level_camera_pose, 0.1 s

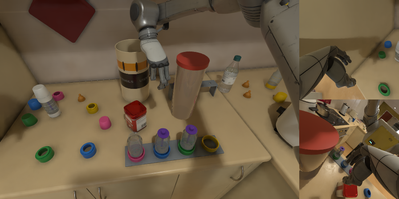R 33 315 452, 0 100 -1, 36 -1 -93, 47, tips 13 19 135, 26 82 135, 7 83 136, -11 43 71. L -470 264 231, 0 100 0, 99 0 -13, 56, tips 13 -15 134, 25 -86 136, 7 -87 135, -11 -44 71. Base. Head -8 42. Camera 546, 0 67 74, 100 0 0
R508579363500600499536499407047t500500500i500500500m500500500r500500500 L382566308500600500599500487056t500500500i500500500m500500500r500500500 B500500500 E500500

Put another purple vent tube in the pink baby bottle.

R510580374500600500505500400047 Li500501500 E501499
